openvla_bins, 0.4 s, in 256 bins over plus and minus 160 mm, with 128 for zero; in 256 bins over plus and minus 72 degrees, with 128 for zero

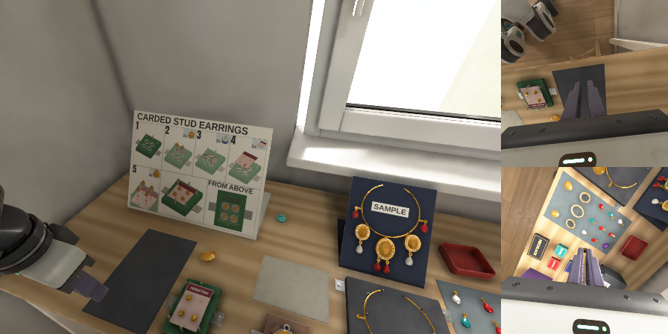R 537 212 280, 1 81 59, -12 -59 80, 7. L -291 229 404, 5 72 69, -96 -17 24, 15. Base. Camera 516, 0 -80 -60

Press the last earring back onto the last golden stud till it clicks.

51 120 138 128 114 118 1 118 129 127 128 128 128 29 128 128 128
